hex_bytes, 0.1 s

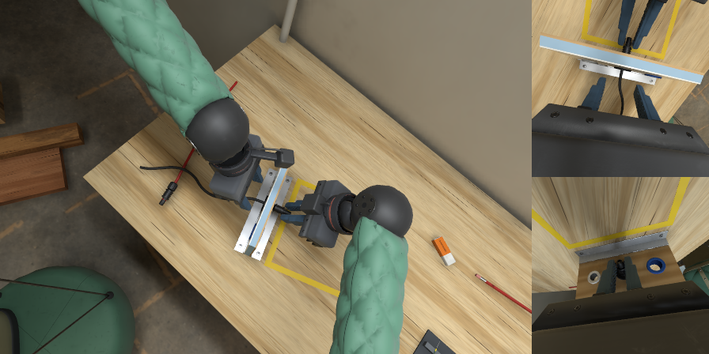R 135 650 165, -49 85 20, -37 1 -93, 16. L 54 620 197, 31 94 -12, -37 0 -93, 50. Camera 717, 12 93 34, 99 -13 0

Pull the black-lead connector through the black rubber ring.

83E8007D5800800800FFF7BF8066F78097C68038C5
